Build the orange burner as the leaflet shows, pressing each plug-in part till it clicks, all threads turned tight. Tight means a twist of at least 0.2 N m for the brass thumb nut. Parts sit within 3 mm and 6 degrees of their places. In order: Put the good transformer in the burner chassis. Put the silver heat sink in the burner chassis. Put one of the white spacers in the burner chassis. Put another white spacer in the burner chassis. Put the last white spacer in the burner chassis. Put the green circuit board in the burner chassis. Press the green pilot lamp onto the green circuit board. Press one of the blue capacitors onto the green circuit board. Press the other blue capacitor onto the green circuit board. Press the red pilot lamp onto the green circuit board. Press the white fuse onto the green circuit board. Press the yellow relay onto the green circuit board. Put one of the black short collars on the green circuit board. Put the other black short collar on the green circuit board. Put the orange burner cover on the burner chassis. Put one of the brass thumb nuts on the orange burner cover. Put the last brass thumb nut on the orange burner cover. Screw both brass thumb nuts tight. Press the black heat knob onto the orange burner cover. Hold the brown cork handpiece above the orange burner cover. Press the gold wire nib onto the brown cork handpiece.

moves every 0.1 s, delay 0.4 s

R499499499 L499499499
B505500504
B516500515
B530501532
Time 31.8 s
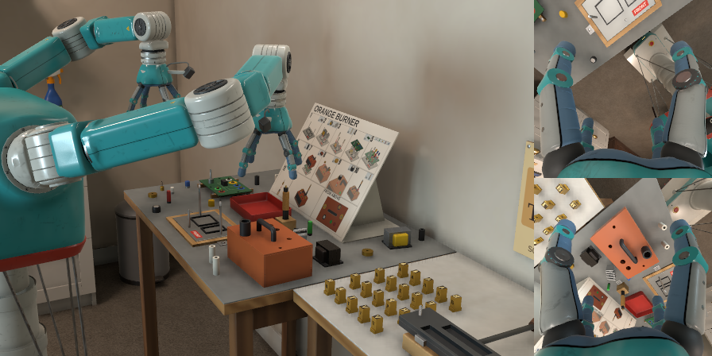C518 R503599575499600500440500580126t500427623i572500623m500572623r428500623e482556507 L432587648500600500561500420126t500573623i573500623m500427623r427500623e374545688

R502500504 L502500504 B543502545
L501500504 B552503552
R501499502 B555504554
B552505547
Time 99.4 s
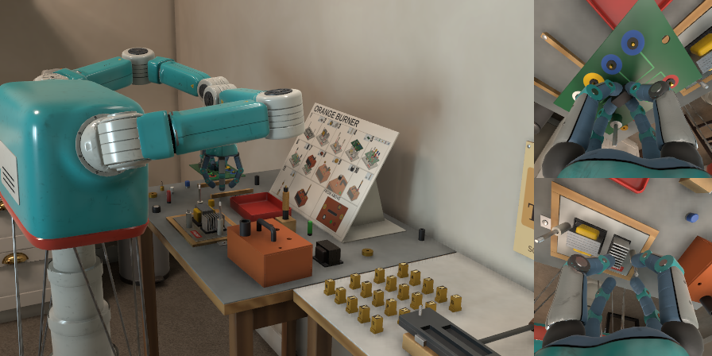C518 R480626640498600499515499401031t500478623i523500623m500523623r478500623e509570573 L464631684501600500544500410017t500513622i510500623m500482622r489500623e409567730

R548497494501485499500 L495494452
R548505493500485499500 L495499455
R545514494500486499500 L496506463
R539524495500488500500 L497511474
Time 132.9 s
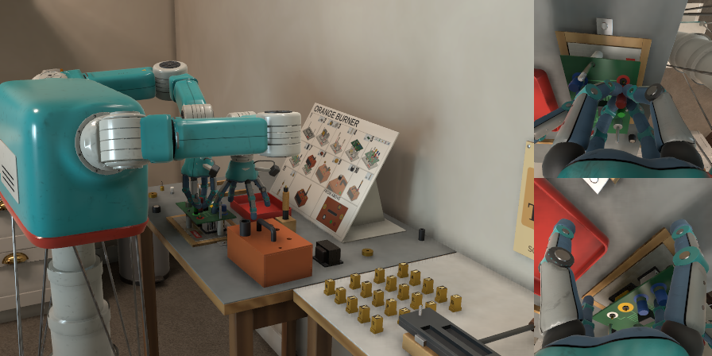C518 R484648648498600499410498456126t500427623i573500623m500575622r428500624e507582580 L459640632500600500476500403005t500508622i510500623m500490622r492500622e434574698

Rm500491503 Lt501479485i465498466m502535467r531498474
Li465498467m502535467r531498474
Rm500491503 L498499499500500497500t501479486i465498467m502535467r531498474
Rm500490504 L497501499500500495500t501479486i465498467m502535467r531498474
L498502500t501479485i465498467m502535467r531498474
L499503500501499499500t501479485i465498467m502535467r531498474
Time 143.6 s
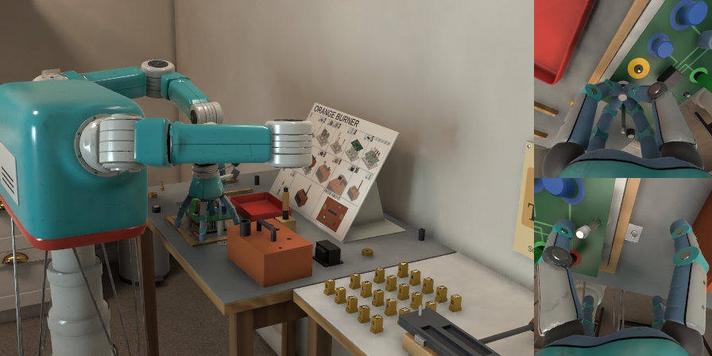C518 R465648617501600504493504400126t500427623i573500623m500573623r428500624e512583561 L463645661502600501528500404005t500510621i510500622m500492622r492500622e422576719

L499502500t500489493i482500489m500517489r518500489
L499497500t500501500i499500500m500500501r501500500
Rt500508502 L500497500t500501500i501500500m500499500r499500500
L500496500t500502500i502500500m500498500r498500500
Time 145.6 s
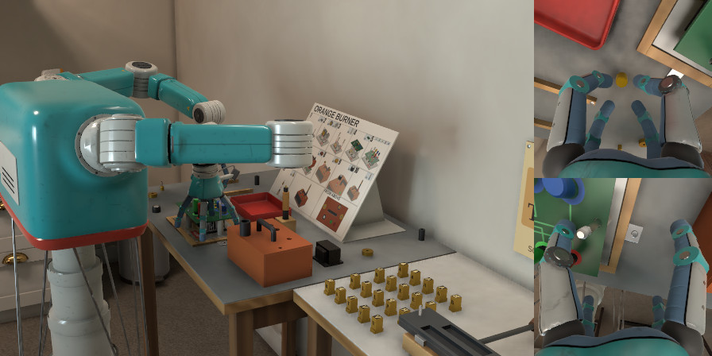C518 R465648617500600504494504400126t500427623i573500623m500573623r428500624e512583561 L460651689500600500511500401037t500525623i525500623m500475623r475500623e406580733

L500514500t500495500i495500500
L499513500t500495500m500505500r504500500
L500509500t500495500i495500500m500505500r505500500
L500504500t500495500i495500500m500505500r505500500
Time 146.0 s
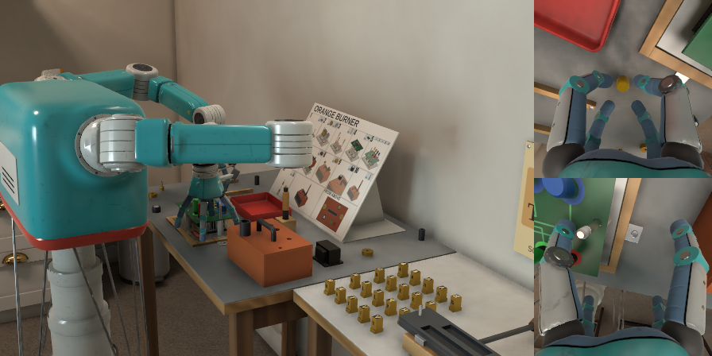C518 R465648617500600504494504400126t500427623i573500623m500573623r428500624e512583561 L461652689500600500511500401037t500525623i525500623m500475623r475500623e407581733

Lt500495500i495500500m500505500
Lt500495500i495500500m500505500r505500500
Lt500495500i495500500m500505500r505500500
Lt500495500i495500500m500505500r505500500
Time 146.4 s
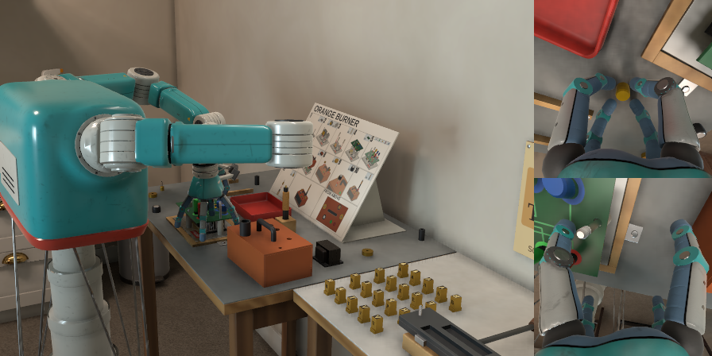C518 R465648617500600504494504400126t500427623i573500623m500573623r428500624e512583561 L460658690500600500511500401025t500519623i520500623m500480623r480500623e407584733

L500497500t500500499i495500500m500501500r505500500
L500488499500498500500t500495498i493500497m500508497r507500497
L500477495500496500500t500484491i479500487m500523486r521500487e502485499
L502465486500488500500t500475484i468500474m500534474r532500475
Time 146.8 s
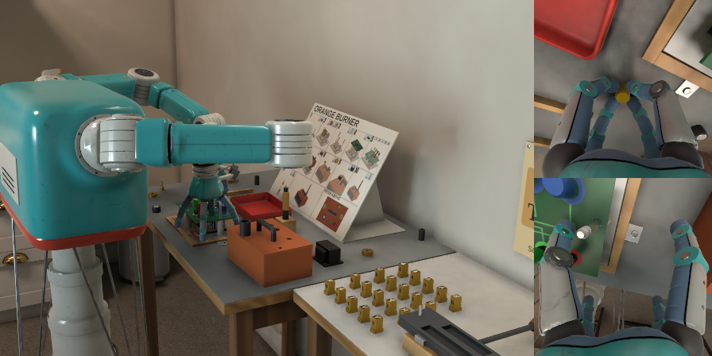C518 R465648617500600504494504400126t500427623i573500623m500573623r428500624e512583561 L460658690500600500511500401015t500513624i515500624m500485624r485500623e407584733

L503458476500479500500t500474481i465500470m500536469r535500470
L504461469500472500500m500535470r534500471
L504470465500469500500
Rt500507503 L505478463500467500500m500535471
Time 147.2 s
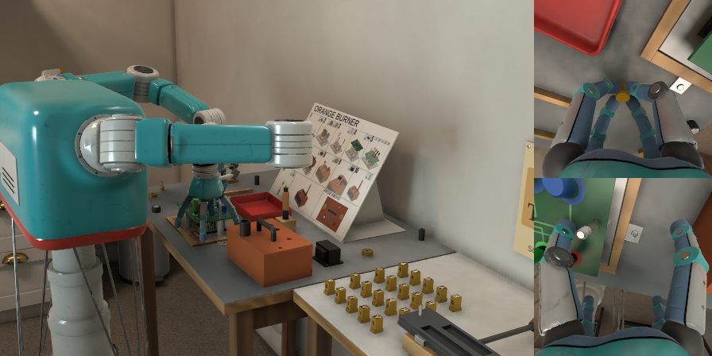C518 R465648617500600504494504400126t500427623i573500623m500573623r428500624e512583561 L461651688500600500517500401012t500512623i513500623m500486623r487500623e408578732

L506484463499466500500
L506491464499467500500
L505498465500468500500
L504509470500472500500
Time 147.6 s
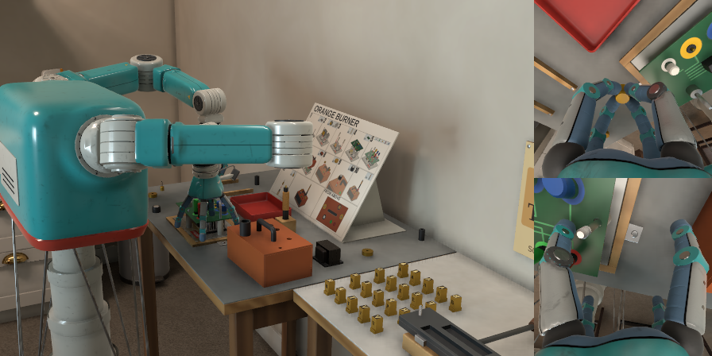C518 R465648617500600504494504400126t500427623i573500623m500573623r428500624e512583561 L463636674500600500556500417011t500511623i512500622m500487623r487500622e416571725

L504517477500478500500
L502519488500488500500
Rt500507502 L501515496500496500500
L499508500
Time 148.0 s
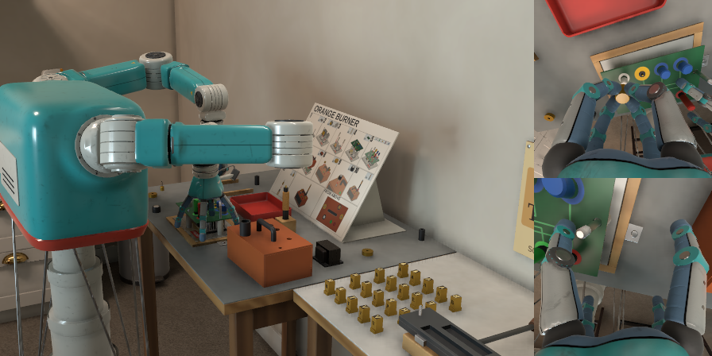C518 R465648617500600504494504400126t500427623i573500623m500573623r428500624e512583561 L466634658500600500588500453011t500511623i512500622m500487623r487500622e424570715

L499502500
hold
L500499500
hold
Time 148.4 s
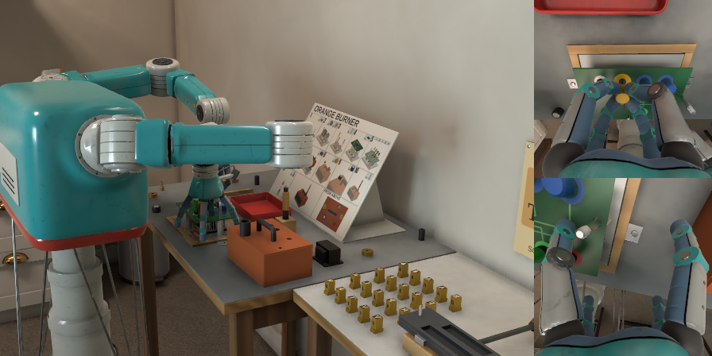C518 R465648617500600504494504400126t500427623i573500623m500573623r428500624e512583561 L467641654500600500595500468011t500511623i512500622m500487623r487500622e427574712

hold
hold
L500499501
hold
Rt500507503
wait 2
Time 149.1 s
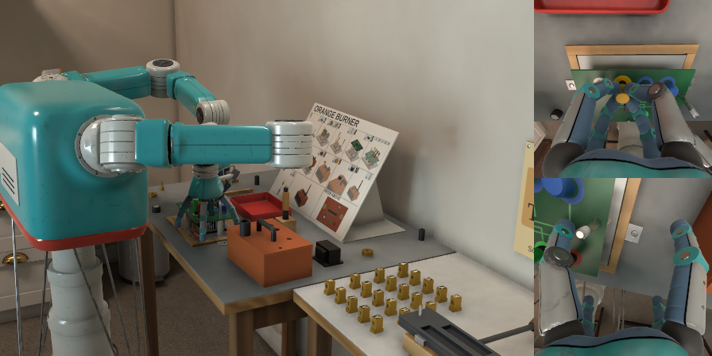C518 R465648617500600504494504400126t500427623i573500623m500573623r428500624e512583561 L467642654500600500595500468011t500511623i512500622m500487623r487500622e427574712

L500501500499500501500
L501502500
L501503499500500501500
L500504499
L499504500
L500503500
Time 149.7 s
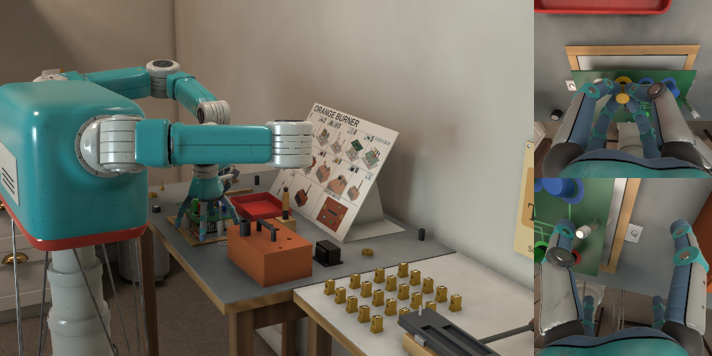C518 R465648617500600504494504400126t500427623i573500623m500573623r428500624e512583561 L467642654499600499595501468011t500511623i512500622m500487623r487500622e427575712

L500504500
L500505500
L499506500
L500508500
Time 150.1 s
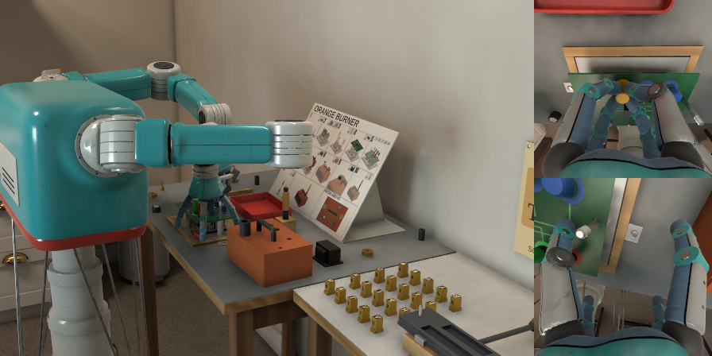C518 R465648617500600504494504400126t500427623i573500623m500573623r428500624e512583561 L467644654498600500595502468011t500511623i512500622m500487623r487500622e427576712

L499510500
L499511500
hold
hold
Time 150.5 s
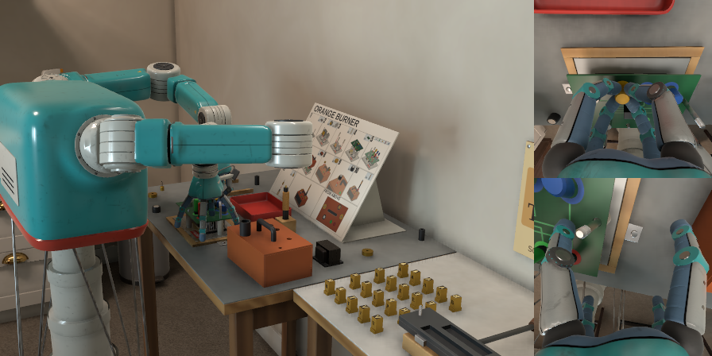C518 R465648617501600504493504400126t500427623i573500623m500573623r428500624e512583561 L467645654499600500595501468011t500511622i512500622m500487622r488500622e427577712

Rt500506502 L499513500t500468471i459500454m500543454r541500455
L499514500t500466467i457500449m500544449r542500450
L499514500i457500449m500544448r543500450
hold
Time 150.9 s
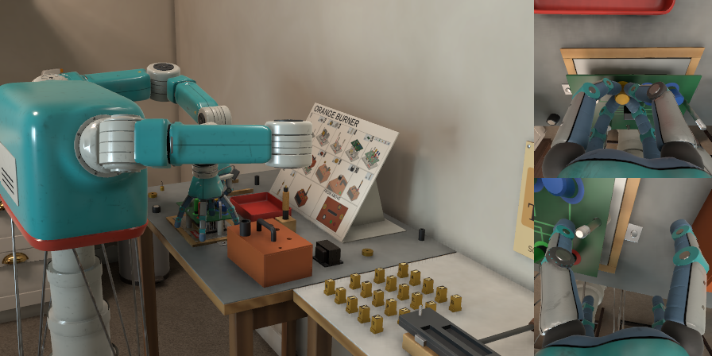C518 R465648617501600504493504400126t500427623i573500623m500573623r428500624e512583561 L467645654499600500595501468011t500511622i512500622m500487622r488500622e427577712

hold
R500498500 L499505500t500480486i471500479m500530479r528500479
R500492500 L499497500t500500501i499500500m500501500r501500500
R500493501t500506502 L499497500t500501500i501500500m500499500r499500500
R499495500t500502501 L499496500t500502500i502500500m500498500r498500500
R499489499t500497499 L499490500t500503499i502500499m500498499r498500499
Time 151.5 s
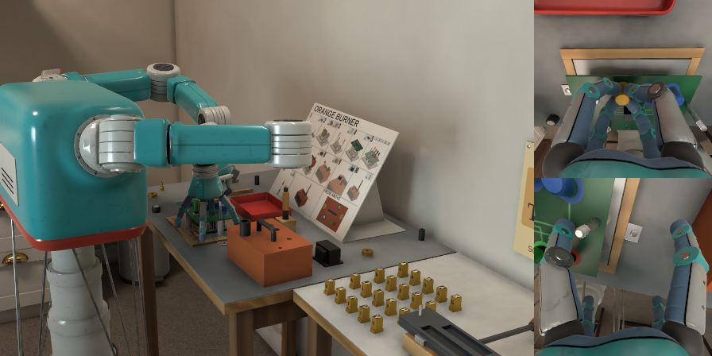C518 R465648617501600504493504400126t500427623i573500623m500573623r428500624e512583562 L467646654499600500595501468010t500511622i512500622m500487622r488500621e427577712

R499481499t500495498 L500481500i502500499m500498499r498500499
R499470500 L499470499500500499500t500502499m500498499
R499463499 L498464499t500503500i503500500m500497500r498500500
R499464499e498474498 L499465500500500499500t500503501i503500501m500498501r497500501e497477499
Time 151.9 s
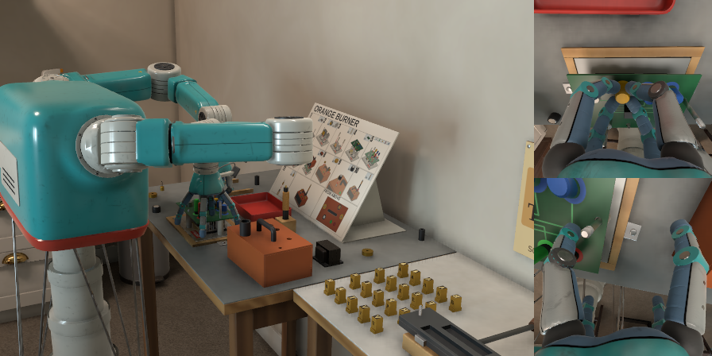C518 R465646617500600501493500400126t500432625i573500623m500573623r428500624e512580563 L467644654498600500595502468016t500514623i514500623m500484623r485500623e427576712

R499472499 L499472499t500503501i503500501m500498501
R500488500 L499488500t500502501r498500501
R500502500 L499503500i502500501
hold
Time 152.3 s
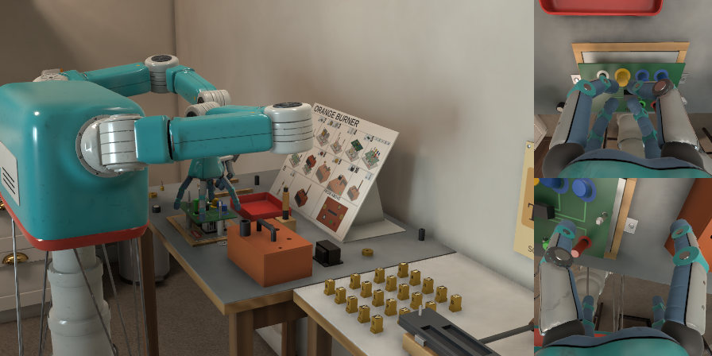C518 R465632617500600500494500400126t500428623i573500623m500573623r428500624e511571562 L467631654499600500595501468021t500517622i517500622m500482622r483500622e426567712

hold
hold
hold
hold
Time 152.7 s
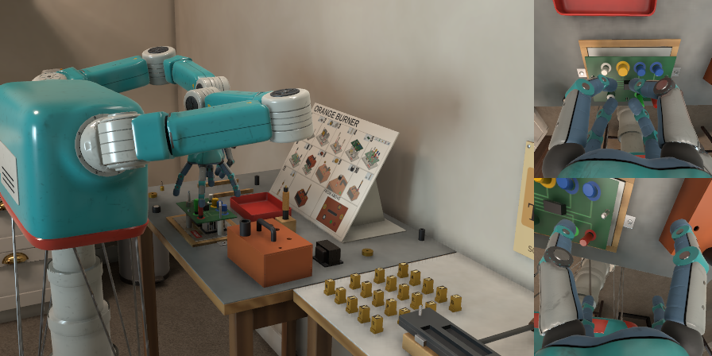C518 R465628617500600500493500400126t500428623i573500623m500573623r428500624e511569561 L467628654500600499595500468025t500519623i519500623m500481623r481500623e425566712

B500500503
B500500510
B499500523
R498499500 L499499500 B499501535
B499502545
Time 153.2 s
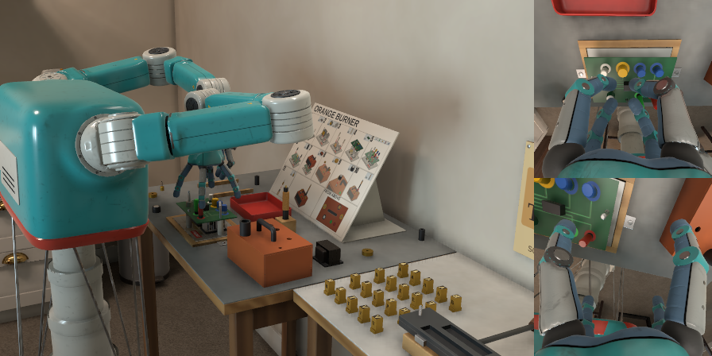C518 R465629617500600500493500400126t500428623i573500623m500573623r428500624e511569561 L467628654500600499595500468025t500519623i520500623m500481623r481500623e425566712

B499503553
L500500501500499500500 B499504561
B499506568
R500499501 L499499500 B498509572
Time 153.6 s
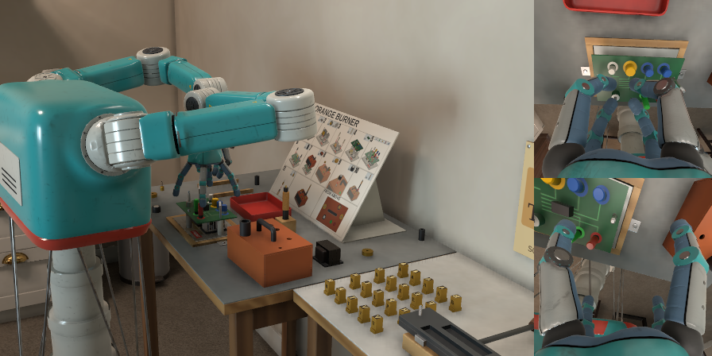C518 R464628622500600500501500400126t500428623i573500623m500573623r428500624e515569572 L463628659500600500597500475025t500519623i520500623m500481623r481500623e415566714

R500499501500499500500 B498511575
B499514577
L500499501 B500516578
B501519575
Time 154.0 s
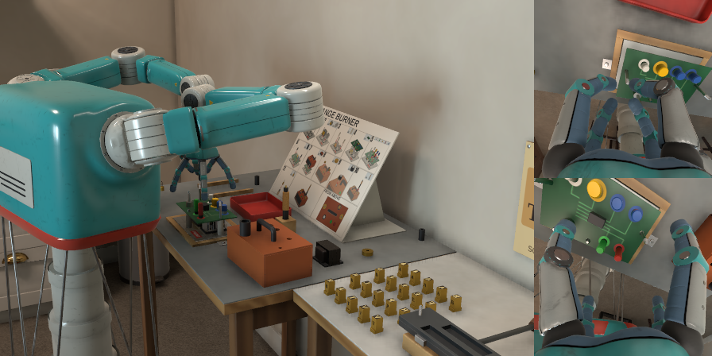C518 R460629635500600500520500402126t500428623i573500623m500573623r428500624e520569596 L452628671500600499600500494025t500519623i520500623m500481623r481500623e394566716

R499499500 L499499500 B501521570
B502524559
B502526552
B502528539
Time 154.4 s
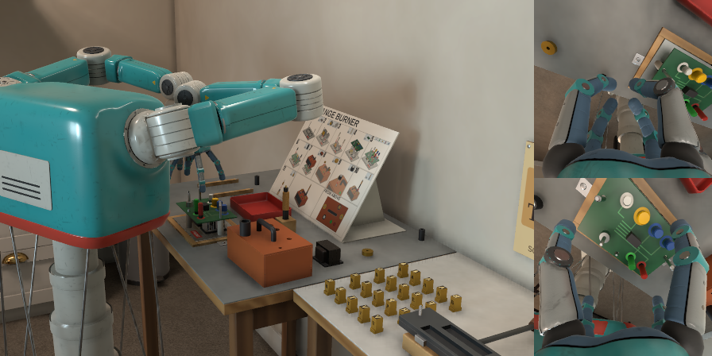C518 R452629648500600500542500409126t500428623i573500623m500573623r428500624e519569625 L437628681500600499599500517025t500519623i520500623m500481623r481500623e369566712

L501499500 B501530528
R501499498 B501532521
L500498498 B501532515
hold
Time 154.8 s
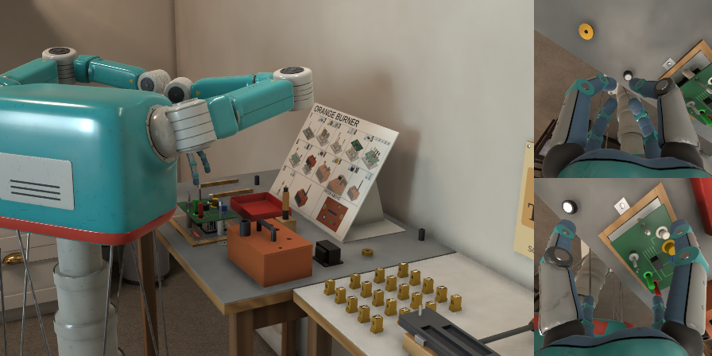C518 R444629659500600500558500419126t500428623i573500623m500573623r428500624e515569646 L422628689500600499594500535025t500519623i520500623m500481623r481500623e352566707

R500499499500501500500 L501499499501501500500
hold
L499499499500500500500
hold
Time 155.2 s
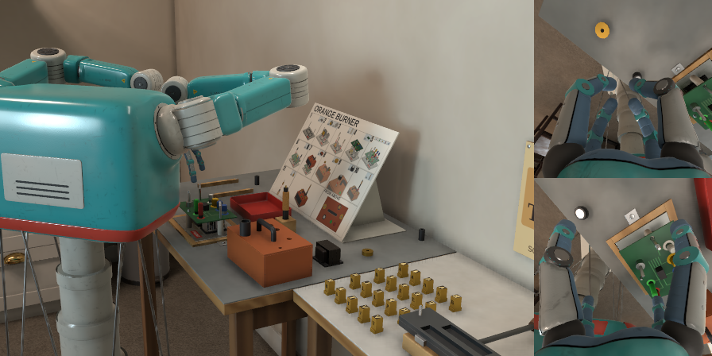C518 R442629662500600500563500422126t500428623i573500623m500573623r428500624e514569652 L419628691500600499592500540025t500519623i520500623m500481623r481500623e349566706

hold
hold
R506489500500506501500t500509500i492500500m500492500r508500500 B500500500
R515480501500513502500t500512500i488500500m500488500r512500500
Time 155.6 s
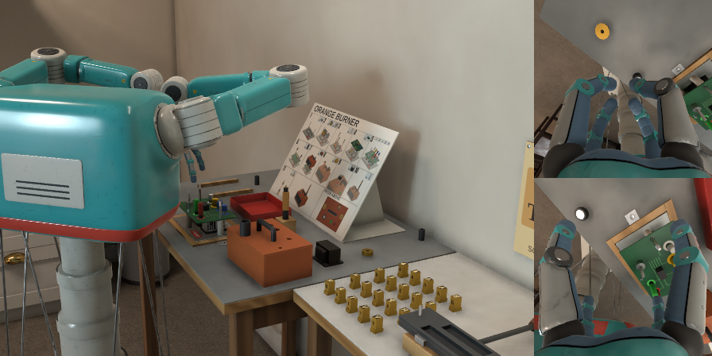C518 R442629662500600500562500422126t500428623i573500623m500573623r428500624e514569652 L419628691500600500592500540025t500519623i520500623m500481623r481500623e349566706

R527474503501522503500t500512500i489500500
R536472503502530504500t500508499i490500499m500490499r509500499
R540473503503533504500t500506500i489500500m500490500r510500500
R542475503503533504500t500505500i489500500m500489500r510500500
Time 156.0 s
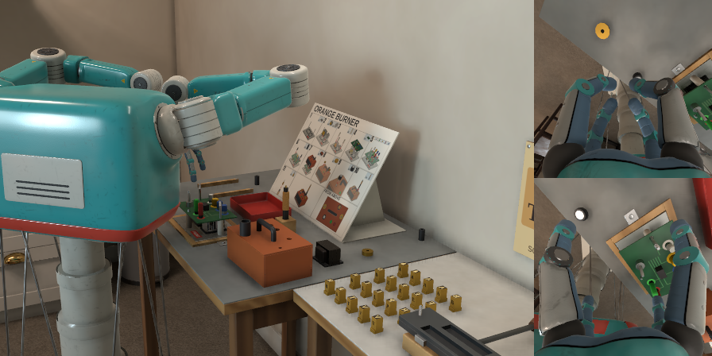C518 R444626663499600500557501418123t500432624i569500624m500568624r432500624e517567648 L419628691500600500592500540025t500519623i520500623m500481623r481500623e349566706

R542476502503533503500t500505500i488500500m500488500r511500500
R544476501503533503500t500506500i488500500m500489500r510500500
R546477500504534503500t500507500i488500500m500489500r511500500
R546477499504534502500t500508500i488500500m500488500r511500500
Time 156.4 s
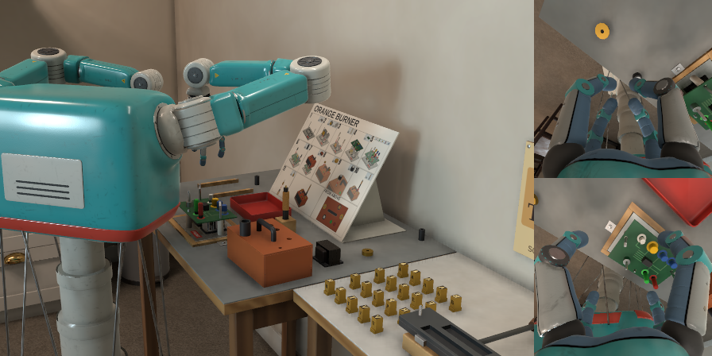C518 R460615665494600505515506401099t500443623i555500623m500555623r444500624e531561629 L419628691500600500592500540025t500519623i520500623m500481623r481500623e349566706

R547478497504533501500t500508500i488500500m500488500r512500500
R549478496505532501500t500508500i488500500m500488500r512500500
R550479494505532500500t500511500i488500500m500488500r513500500
R550479493504531499500t500512500i494500500m500492500r512500500
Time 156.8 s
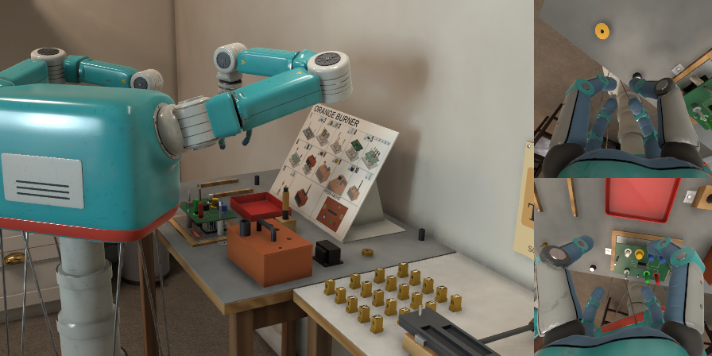C518 R483603666494599515458511410076t500452623i540500623m500541623r458500624e537557607 L419628691500600500592500540025t500519623i520500623m500481623r481500623e349566706

R550480492504529499500t500512500i494500500m500494500r507500500
R550481490504528499500t500512500m500496500r505500500
R550482487504526498500t500503499i493500498m500493498r507500498
R551483486503525498500t500509497i484500494m500484494r516500494
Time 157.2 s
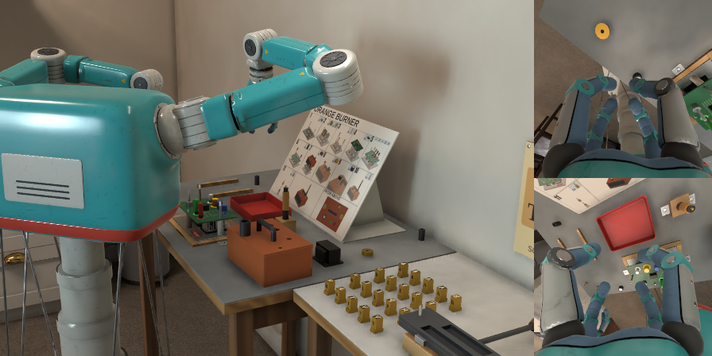C518 R505594664503597522421516441051t500463623i528500623m500528624r471500624e538555589 L419628691500600500592500540025t500519623i520500623m500481623r481500623e349566706

R550485485502523498500t500502499i498500499m500497499r502500499
R550486484502521498500t500510497i490500496m500490496r509500495
R550488482502519498500t500499502i508500503m500508503r492500503
R549489480502518498500t500500501
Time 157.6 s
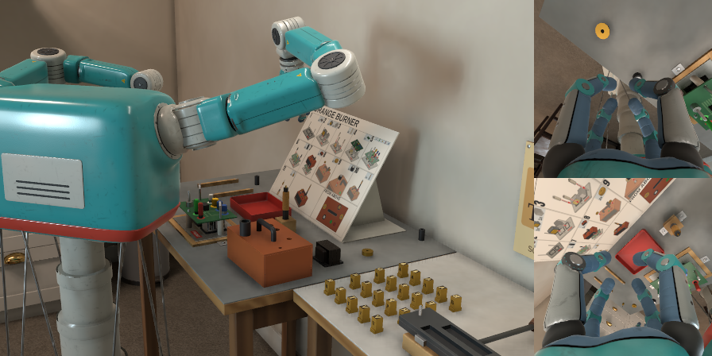C518 R525588660513596524405519474037t500472623i523500623m500523623r478500623e536554578 L419628691500600500592500540025t500519623i520500623m500481623r481500623e349566706

R549491478502516498500t500497502i508500503m500508503
R549494477501514498500
R549497475501512498500r498500500e498503490
R547500474501510498500
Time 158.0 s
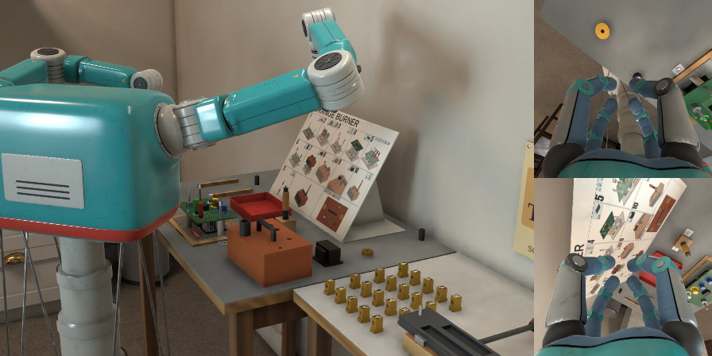C518 R548583653522595522403522505026t500478622i518500621m500518621r483500621e534553571 L419628691500600500592500540025t500519623i520500623m500481623r481500623e349566706

R546504473501508498500
R545511472500506499500
R542518472500505499500
R537526474
